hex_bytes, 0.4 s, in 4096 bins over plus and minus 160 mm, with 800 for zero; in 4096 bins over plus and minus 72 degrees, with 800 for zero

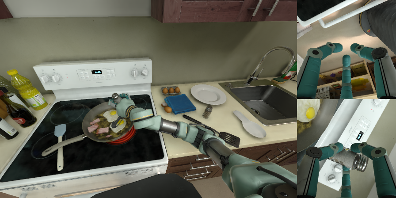R -171 404 453, -64 28 71, -13 -96 26, 34, tips 0 -17 147, 14 10 145, -36 19 149. L -438 362 78, 0 100 0, 96 0 27, 20, tips 0 18 147, 15 -9 147, -15 -9 147. Base. Head -15 40. Camera 648, 0 64 76, 100 0 0

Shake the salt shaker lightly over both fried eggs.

7E97F28006DB7AA38CDE4800800800800800800800800800800800800800800800DD2800800800800800800800800800800800800800800
